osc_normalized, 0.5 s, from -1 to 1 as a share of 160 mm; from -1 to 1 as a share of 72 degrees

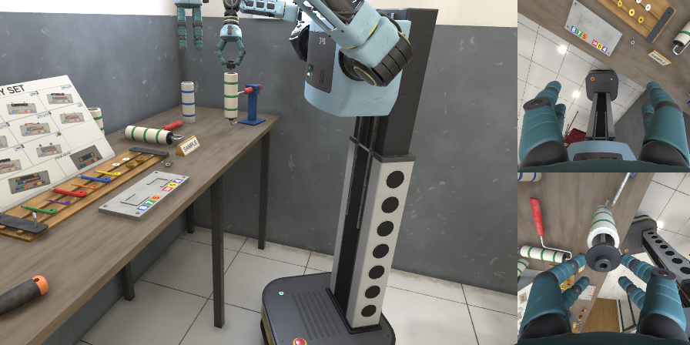R 288 -521 1093, 6 28 -96, -97 25 1, 43, tips 19 -30 131, 19 29 131, -19 30 131, -19 -29 131. L 454 -22 1194, 0 0 -100, 0 -100 0, 112, tips 19 66 131, 19 -66 131, -19 -66 131, -19 66 131. Base. Camera 478 933 1260, -20 -89 -40, -98 20 3

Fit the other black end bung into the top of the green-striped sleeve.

[0.000, -0.002, -0.115, 0.000, 0.000, 0.000, 0.50, 0.000, 0.000, 0.000, 0.000, 0.000, 0.000, 0.000, 0.000, 0.000, 0.000, 0.000, 0.000, 0.000, 0.000, 0.000, 0.000, 0.000, 0.000, -1.00, 0.000, 0.000, 0.000, 0.000, 0.000, 0.000, 0.000, 0.000, 0.000, 0.000, 0.000, 0.000, 0.000, 0.000, 0.000]
